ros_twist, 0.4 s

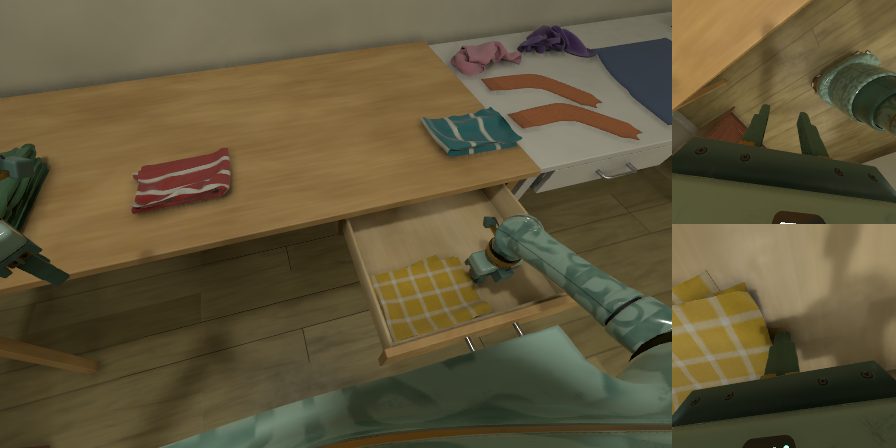R 324 -449 693, 0 -1 -100, -1 -100 1, 0. L 418 351 992, 0 1 -100, -71 -71 0, 39. Base. Head -15 56. Camera 123 -18 1394, 54 -14 -83, -26 -97 0

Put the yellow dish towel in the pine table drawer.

right_twist: {linear: {x: 0.025, y: 0.000, z: 0.001}, angular: {x: 0.00, y: 0.00, z: 0.00}}
right_gripper: {position: 0.000}
left_twist: {linear: {x: 0.000, y: 0.000, z: 0.000}, angular: {x: 0.00, y: 0.00, z: 0.00}}
left_gripper: {position: 0.039}
cmd_vel: {linear: {x: 0.000, y: 0.000}, angular: {z: 0.000}}
head: {pan: 0.00, tilt: 0.00}
